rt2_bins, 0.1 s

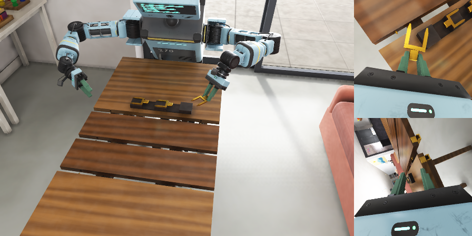R 609 -364 790, 52 76 -38, -22 -31 -92, 39. L 588 238 814, 40 -42 -81, -72 -69 1, 21. Base. Camera 1684 260 1691, -72 -11 -68, -15 99 0

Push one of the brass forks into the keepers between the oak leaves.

0 128 128 128 128 128 128 165 125 134 129 128 129 149 255 128 128 128
